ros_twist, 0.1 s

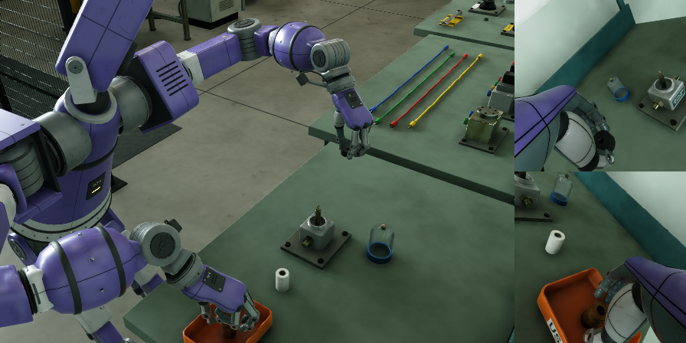R 500 -125 41, 0 0 -100, 92 39 0, 46, tips 15 17 124, 24 77 125, 6 77 125, -10 40 63. L 524 355 152, 0 0 -100, -90 44 1, 24, tips 15 -26 125, 25 -64 125, 6 -65 125, -10 -43 55. Base. Camera 865 -574 780, -44 69 -58, 85 53 -3

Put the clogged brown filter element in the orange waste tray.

right_twist: {linear: {x: 0.001, y: 0.000, z: 0.017}, angular: {x: 0.00, y: 0.00, z: 0.00}}
right_gripper: {position: 0.046}
right_thumb: {thumb_x: 0.000, thumb_y: 0.000, thumb_z: 0.000}
right_index: {index_x: 0.000, index_y: 0.000, index_z: 0.000}
right_middle: {middle_x: 0.000, middle_y: 0.000, middle_z: 0.000}
right_ring: {ring_x: 0.000, ring_y: 0.000, ring_z: 0.000}
left_twist: {linear: {x: 0.000, y: 0.000, z: 0.000}, angular: {x: 0.00, y: 0.00, z: 0.00}}
left_gripper: {position: 0.009}
left_thumb: {thumb_x: 0.000, thumb_y: 0.000, thumb_z: 0.000}
left_index: {index_x: 0.000, index_y: 0.000, index_z: 0.000}
left_middle: {middle_x: 0.000, middle_y: 0.000, middle_z: 0.000}
left_ring: {ring_x: 0.000, ring_y: 0.000, ring_z: 0.000}
cmd_vel: {linear: {x: 0.000, y: 0.000}, angular: {z: 0.00}}
